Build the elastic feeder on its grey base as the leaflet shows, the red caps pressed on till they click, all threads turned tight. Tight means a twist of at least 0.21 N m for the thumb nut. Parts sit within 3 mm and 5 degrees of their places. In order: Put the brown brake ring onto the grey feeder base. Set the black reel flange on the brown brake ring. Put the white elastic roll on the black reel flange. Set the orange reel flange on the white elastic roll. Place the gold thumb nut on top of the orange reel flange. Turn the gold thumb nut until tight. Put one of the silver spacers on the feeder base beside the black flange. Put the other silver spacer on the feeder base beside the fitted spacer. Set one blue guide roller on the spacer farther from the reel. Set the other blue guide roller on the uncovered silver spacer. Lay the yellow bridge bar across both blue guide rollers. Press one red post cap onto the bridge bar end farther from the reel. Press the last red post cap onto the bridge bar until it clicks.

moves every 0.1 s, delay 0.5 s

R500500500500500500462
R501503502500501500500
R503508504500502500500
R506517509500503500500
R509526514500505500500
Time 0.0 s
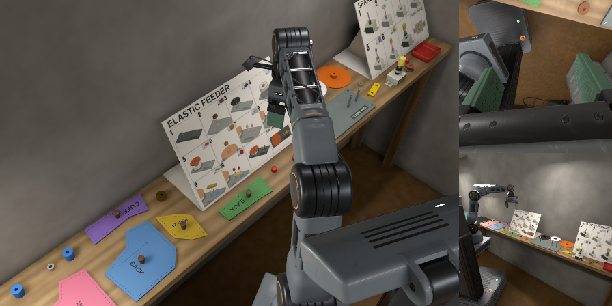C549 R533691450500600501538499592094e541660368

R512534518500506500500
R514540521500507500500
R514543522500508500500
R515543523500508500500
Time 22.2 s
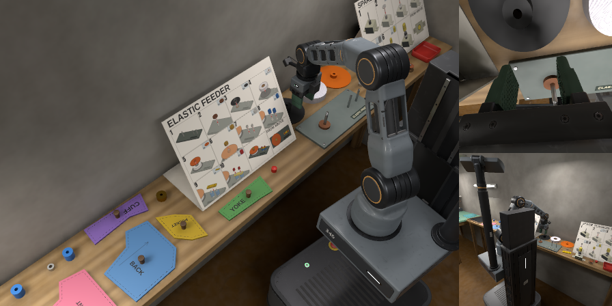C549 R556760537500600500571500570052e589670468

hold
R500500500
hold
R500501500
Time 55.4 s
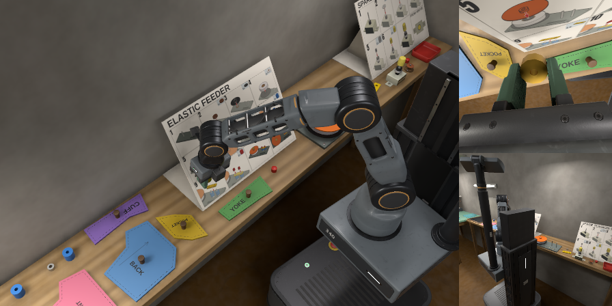C549 R490746443488598513575500566030e576664433

R541499539500492500500
R541499539500492500500
R541499538501492499500
R541499538501492499500
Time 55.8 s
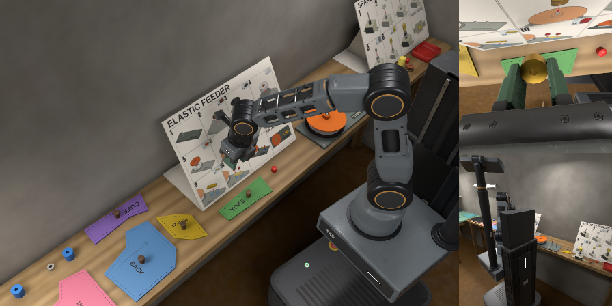C549 R511744461487599511565500576030e591660435

R542499537500493500500
R543499537500493500500
R543500537501493499500
R543500536501493499500
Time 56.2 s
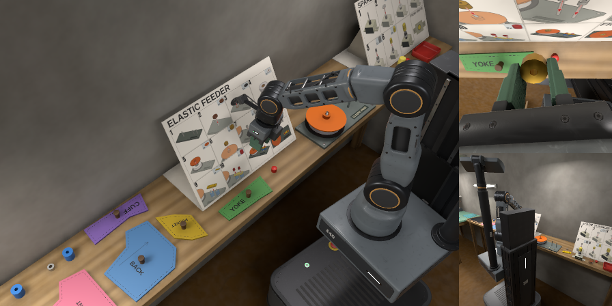C549 R526744476485598509556501583030e601658434

R545500535500493499500
R546500534500494500500
R546500533500494500500
R546502532501494499500
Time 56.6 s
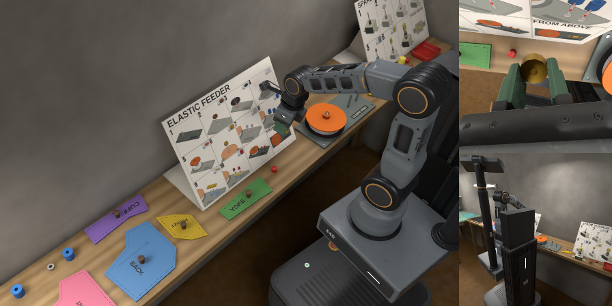C549 R545744492484598508546501589030e605658433

R543505528501495499500
R537508524500495500500
R525511517500496500500
R514512510500497499500
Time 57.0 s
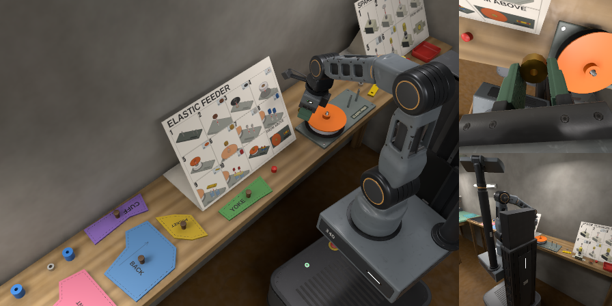C549 R564744507483598506537501593030e604658436

R506508504
hold
hold
hold
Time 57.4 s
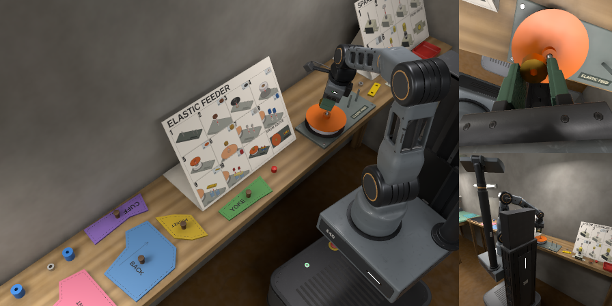C549 R582747519483598504528501596030e604659443

R500504500
R500509500
R500511500
R501511500
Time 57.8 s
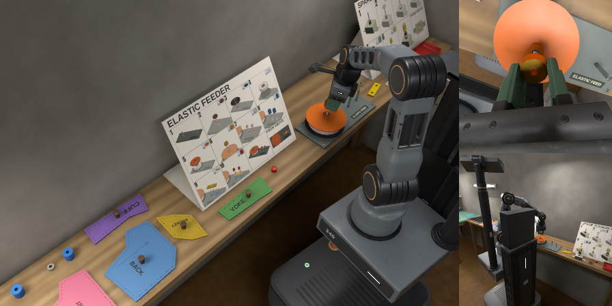C549 R583749520484599504527500596030e604659445

R501509500
R500507500
R499506500
R500505500
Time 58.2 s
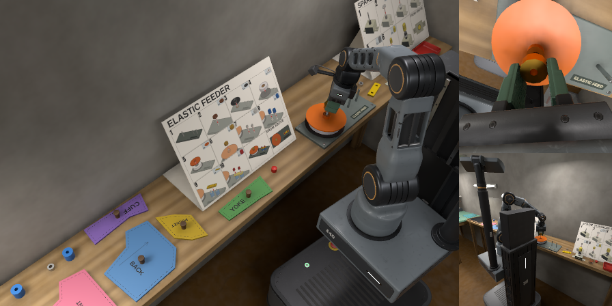C549 R583753520484599504527500596030e604660447

R500504499
R500503499
R500502500
hold
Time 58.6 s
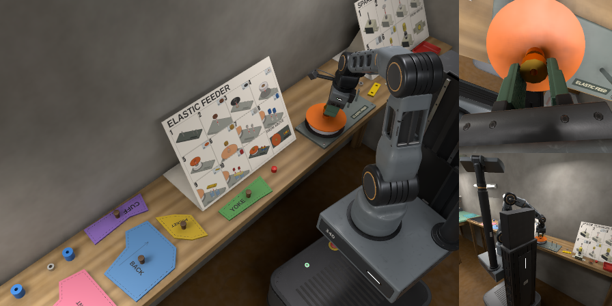C549 R583756520484599504527500596030e604660449

hold
R500501500500500500510
hold
hold
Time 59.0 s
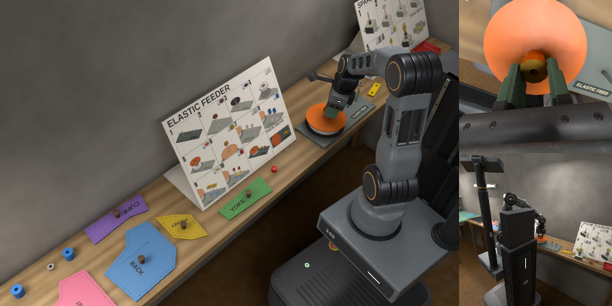C549 R583757520484599505527500596030e604660449

hold
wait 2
R499500500499500499500
R498500500499500496500
R497500501499500494500
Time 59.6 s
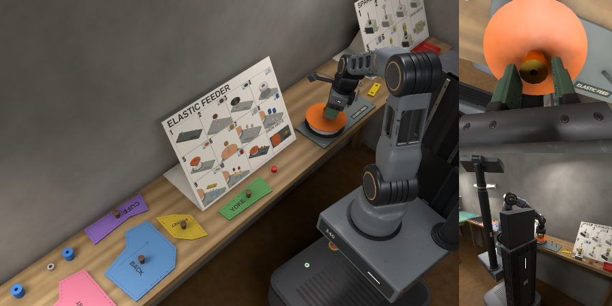C549 R583758520484599505527500596040e604660449

R497500501498500493500
R498500501498500493500
R498500501499500494500
R498500500498500496500
R498500500498499497500
R499500500499489497500
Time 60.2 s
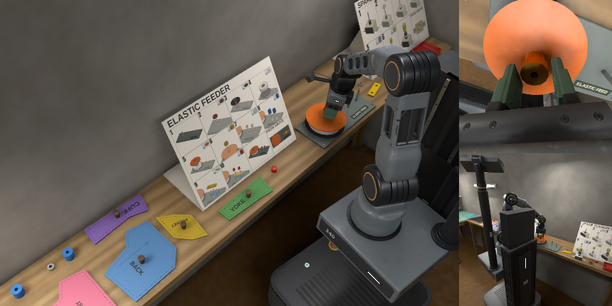C549 R582758520492600502527500596040e602661451

R500500500500471499500
R500500500500459500500
R500500500500455500500
R499500500500455501500
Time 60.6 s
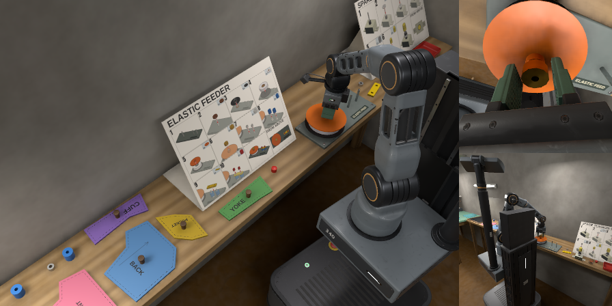C549 R582758520498600500527500596040e601661453

R500500500500455501500
R500500500500465500500
R500499500500483500500
hold
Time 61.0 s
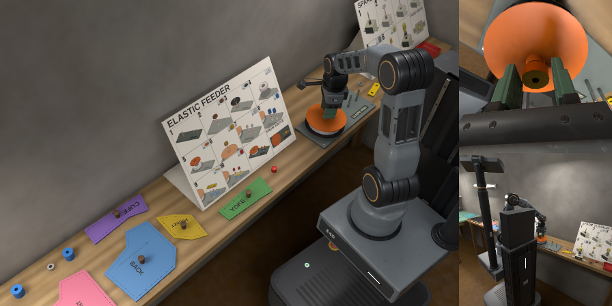C549 R582758520500600500481500598040e601661453

R500500500
R500500500500500500460
hold
hold
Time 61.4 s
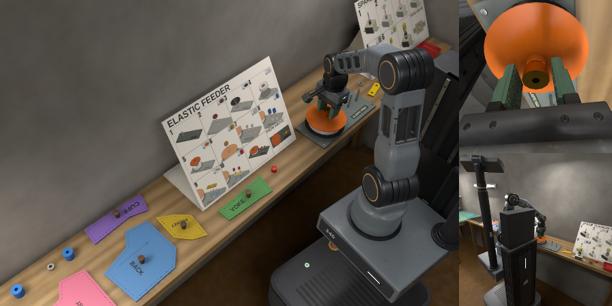C549 R581758520500600500431500572040e601661453

hold
hold
hold
hold
hold
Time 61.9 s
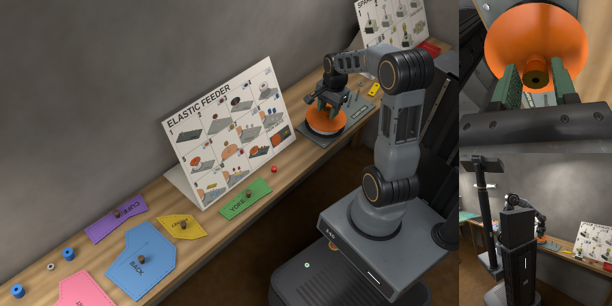C549 R581758520500600500430500571032e601661453

R500500500500523500500
R500500500500546500500
R500500500500554499500
R500500500500554499500
R500500499500554499500
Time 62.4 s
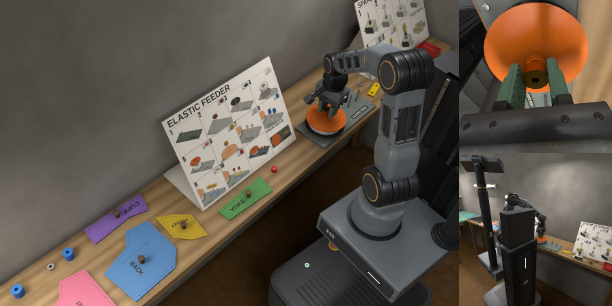C549 R581758520500600500430500571030e601661453

R500500499500554499500
R500500499500554499500
R500500499500553499500
R500500499500553500500
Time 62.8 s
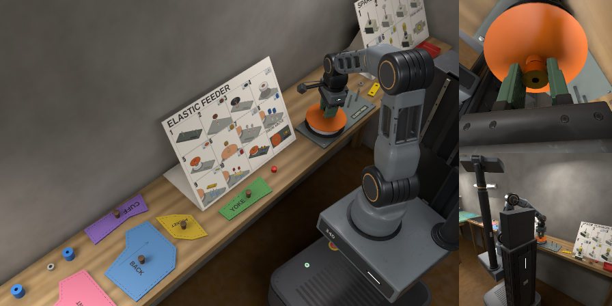C549 R581758520500600500498500600030e601661453

R500500499500554500500
R500500499500554499500
R500500499500554499500
R500500499500554500500
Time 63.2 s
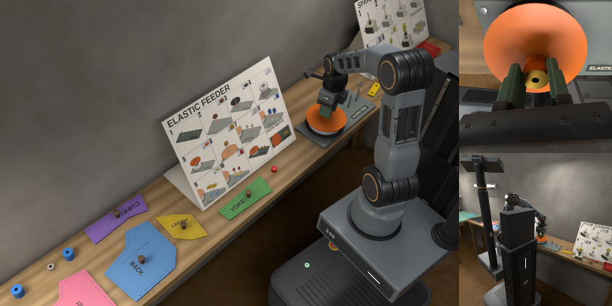C549 R581758520500600500578500562030e601661453

R500500499499554500500
R500500499499554499500
R500500499500554499500
R500500499500554500500
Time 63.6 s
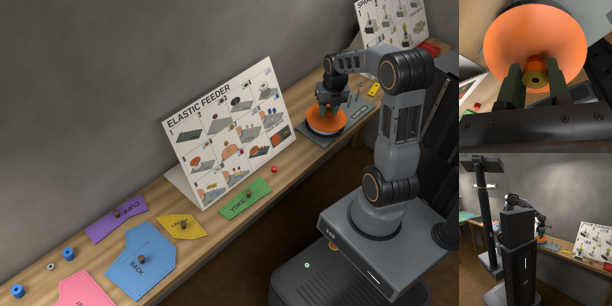C549 R581758520500600500600500495030e601661453

R500500499499554500500
R500500499499554499500
R500501499499554499500
R500501499499554500500
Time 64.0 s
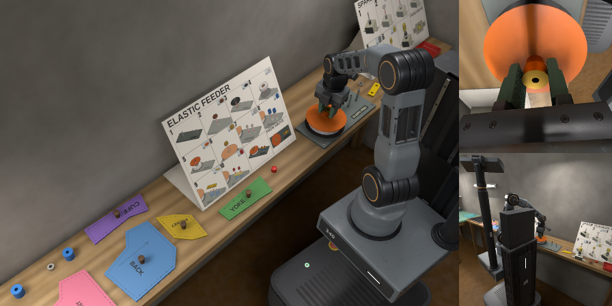C549 R581758520500600501564501423030e601661453

R500501499500553500500
R500501499499553500500
R500501499499550500500
R500500499500532500500
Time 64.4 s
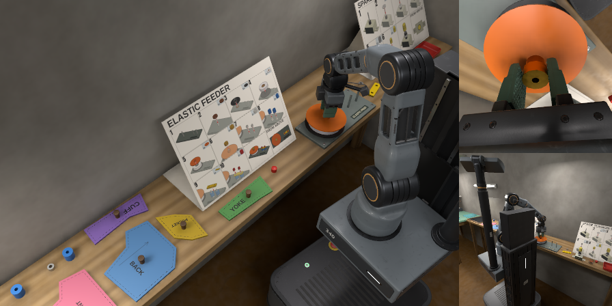C549 R581758520500600500486500401030e601661453

hold
hold
R500500499499500500500
hold
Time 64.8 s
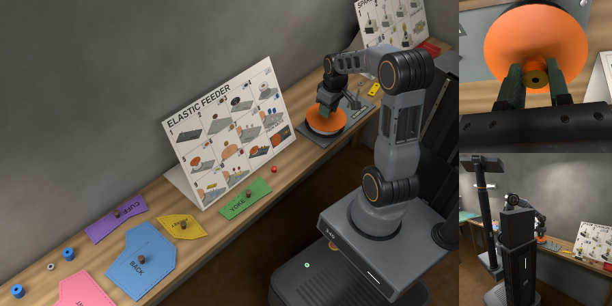C549 R581758520500600501416500445030e601661453

hold
R500500499500500500510
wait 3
R500500500
hold
R500500500500496500500
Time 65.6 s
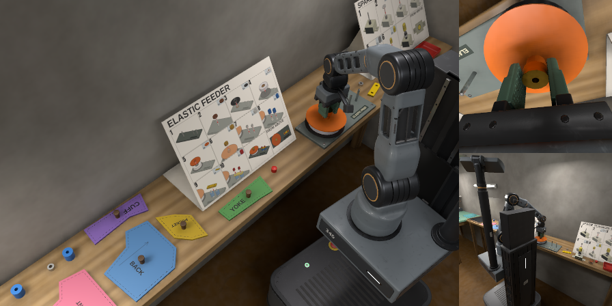C549 R581758520500600501414500449030e601661452

R500500500500477500500
R500500500500456500500
R500500500500447500500
R500500500500447500500
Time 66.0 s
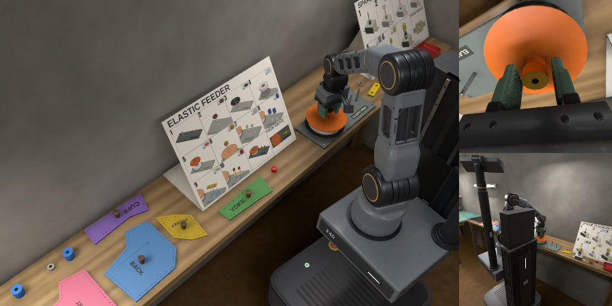C549 R581758520500600500414500449040e601661453

R500500500500447500500
R500500500499446500500
R500500500499446500500
R500500501500446501500
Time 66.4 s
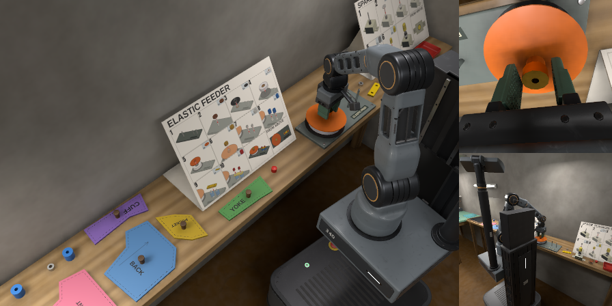C549 R581758520500600500445500417040e601661453

R500500500500446501500
R500500500500446500500
R500500500500447500500
R500500500500447500500
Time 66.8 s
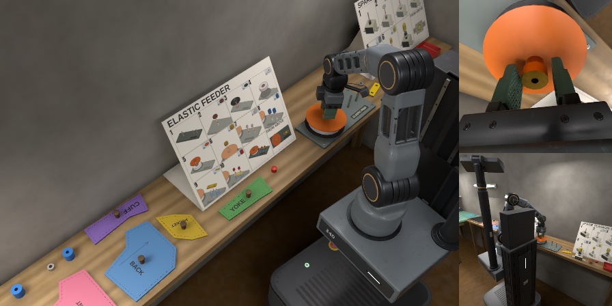C549 R581758520500600500533500406040e600661453

R500499500500446500500
R500499500500446500500
R500500500500447500500
R500500500500447500500
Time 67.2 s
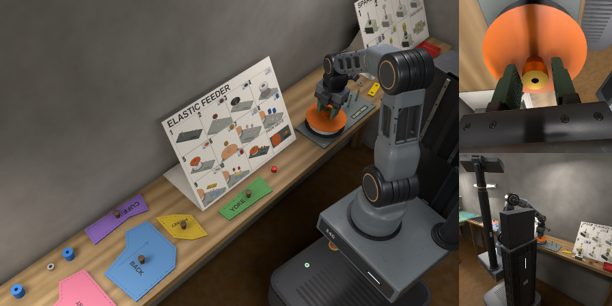C549 R581758520500600500592500460040e601661453

R500500500500446500500
R500500500500446500500
R500500500499446500500
R500500500499446500500
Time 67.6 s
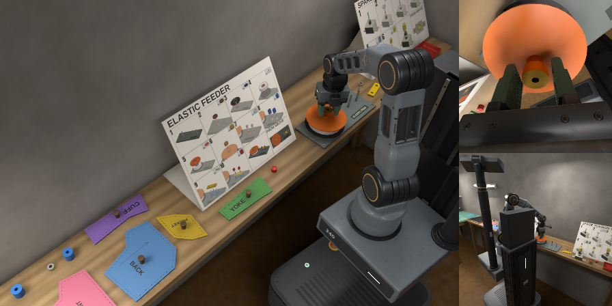C549 R581758520500600500595500530040e601661453

R500500500500447501500
R500500500500447501500
R500500500500446500500
R500500500500446500500
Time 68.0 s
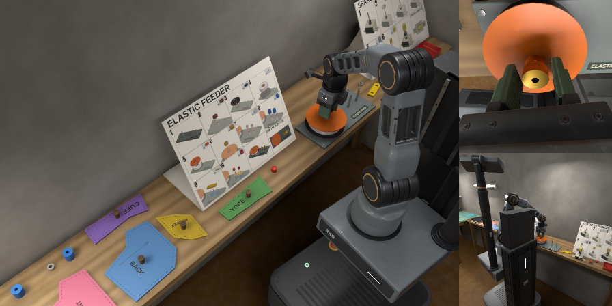C549 R581758520500600500533500594040e600661453

R500500500500446500500
R500500500500446501500
R500500500500447501500
R500500500500451500500
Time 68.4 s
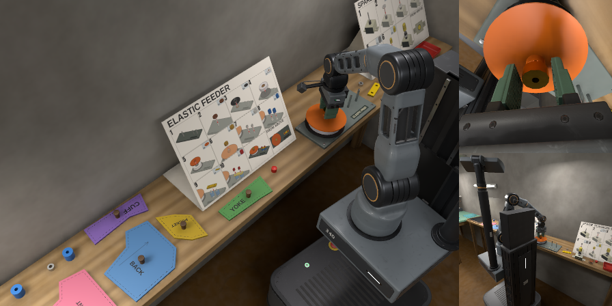C549 R582758520500600500463500593040e601661453

R500500500500469500500
R500500500500489500500
hold
R500500500500500500460
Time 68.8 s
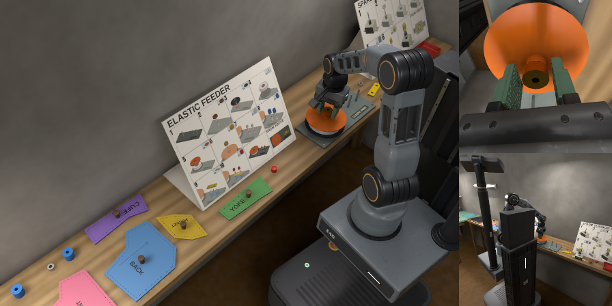C549 R581758520500600500403500526040e601661453

hold
hold
hold
hold
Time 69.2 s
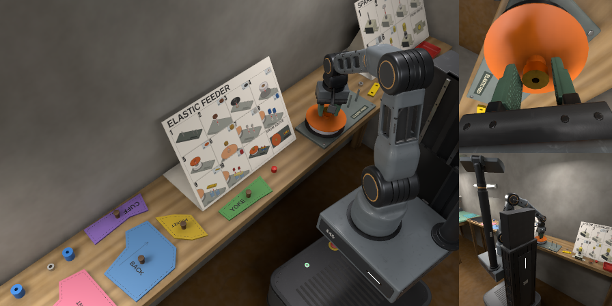C549 R582758520500600500400500498040e600661453

hold
R500500500500504500500
R500500500500523500500
R500500500500543500500
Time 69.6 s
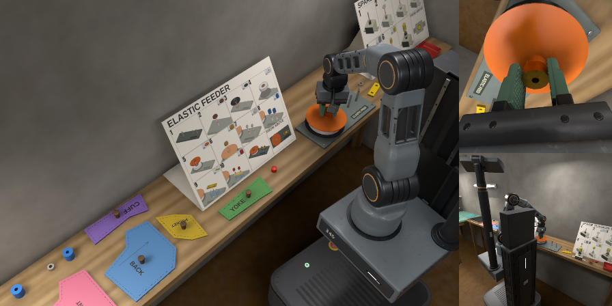C549 R581758520500600500400500498030e600661453

R500500500500552500500
R500500500500554499500
R500500500500554499500
R500500500500554499500
R500500500500554499500
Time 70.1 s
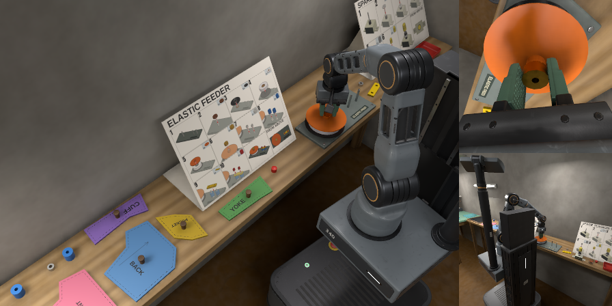C549 R581758520500600500402500522030e600661453

R500500500500553499500
R500500500500553499500
R500500500500554499500
R500500500500554499500
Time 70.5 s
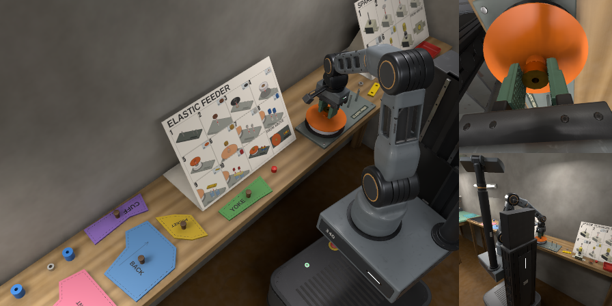C549 R581758520500600500450500586030e601661453

R500500500499554500500
R500500500500553500500
R500500500500553500500
R500500500499554500500
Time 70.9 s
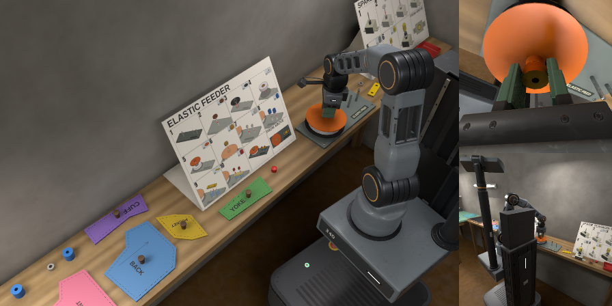C549 R581758520500600500539500592030e601661453

R500500500500554500500
R500500500500554500500
R500500500500554500500
R500500500500554500500
